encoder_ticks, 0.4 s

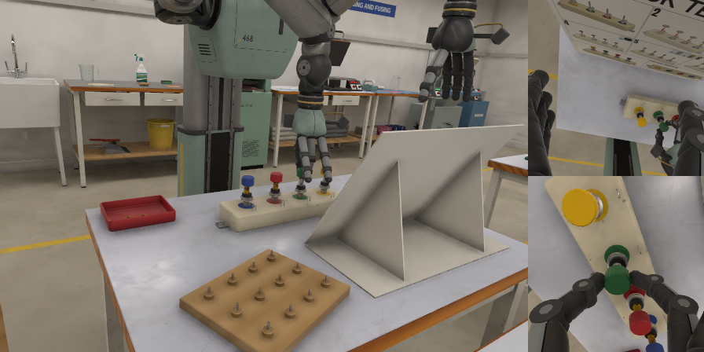R joints 105 20 -120 120 -62 0 -145, 408 -77 111, 0 0 -100, 88 -47 0, 22, tips 0 -19 146, 23 104 128, 0 20 147, -23 104 128. L joints 123 8 -126 73 -70 40 -119, 620 94 312, 0 0 -100, 0 -100 0, 126, tips 0 76 145, 23 -74 147, 0 -74 147, -23 -74 147. Torso joints 788. Base. Camera 982 -713 357, -71 63 -30, 65 76 7
3245,2273,684,3414,1348,2053,396,22,0,-19,146,23,104,128,0,20,147,-23,104,128,3452,2143,612,2883,1246,2504,697,126,0,76,145,23,-74,147,0,-74,147,-23,-74,147,788,0,0,2048

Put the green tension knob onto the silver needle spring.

3209,2295,729,3410,1301,2038,938,7,0,-11,143,23,104,129,0,6,142,-23,104,129,3453,2143,611,2882,1245,2505,696,126,0,76,145,23,-74,147,0,-74,147,-23,-74,147,787,0,0,2048
